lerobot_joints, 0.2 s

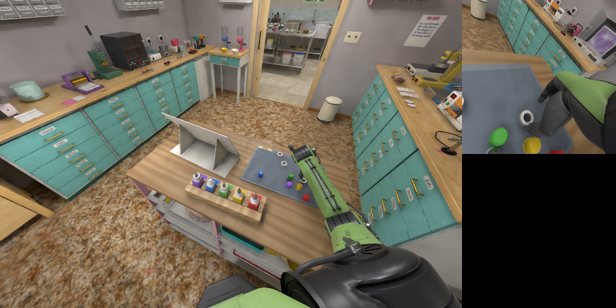R joints 15 38 81 -95 84, 458 -532 67, 0 0 -100, -8 -100 0, 29, tips 15 16 124, 15 78 126, 6 43 74, -10 40 66. Torso joints 793. Base. Head -17 46. Camera 128 -24 709, 66 -21 -72, -30 -95 0
{"j1.pos": 15.4, "j2.pos": 38.3, "j3.pos": 80.6, "j4.pos": -95.4, "j5.pos": 84.3, "grip.pos": 31, "thumb_x.pos": 15.0, "thumb_y.pos": 16.0, "thumb_z.pos": 124.4, "index_x.pos": 15.0, "index_y.pos": 77.9, "index_z.pos": 125.6, "middle_x.pos": 5.9, "middle_y.pos": 43.1, "middle_z.pos": 73.9, "ring_x.pos": -9.9, "ring_y.pos": 40.2, "ring_z.pos": 66.5, "t1.pos": 792.9, "forward.pos": 0.0, "left.pos": 0.0, "turn_left.pos": 0.0, "pan.pos": -17.3, "tilt.pos": 45.9}

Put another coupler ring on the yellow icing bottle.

{"j1.pos": 15.0, "j2.pos": 38.1, "j3.pos": 80.4, "j4.pos": -94.1, "j5.pos": 83.3, "grip.pos": 31, "thumb_x.pos": 15.1, "thumb_y.pos": 16.7, "thumb_z.pos": 124.2, "index_x.pos": 15.0, "index_y.pos": 77.0, "index_z.pos": 125.4, "middle_x.pos": 5.8, "middle_y.pos": 43.1, "middle_z.pos": 73.9, "ring_x.pos": -9.9, "ring_y.pos": 40.2, "ring_z.pos": 66.4, "t1.pos": 792.8, "forward.pos": 0.0, "left.pos": 0.0, "turn_left.pos": 0.0, "pan.pos": -17.2, "tilt.pos": 45.9}
